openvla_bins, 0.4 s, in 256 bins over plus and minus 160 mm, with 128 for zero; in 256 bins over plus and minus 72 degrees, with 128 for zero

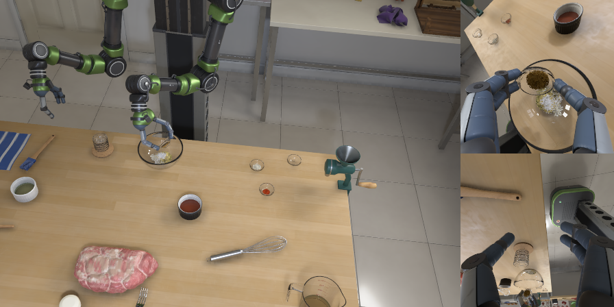R -714 -188 1864, 21 69 69, 15 -72 67, 74, tips 0 -46 145, 12 44 146, -12 45 147. L -261 -48 1764, 61 74 29, -73 66 -15, 52, tips 0 34 145, 12 -34 146, -12 -35 147. Base. Camera 1412, 5 -67 -74

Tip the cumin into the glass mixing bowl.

128 128 128 128 128 128 150 128 128 128 128 128 128 128 128 128 121 123 131 97 158 102 75 128 128 128 128 128 128 128 128 128 128 128 128
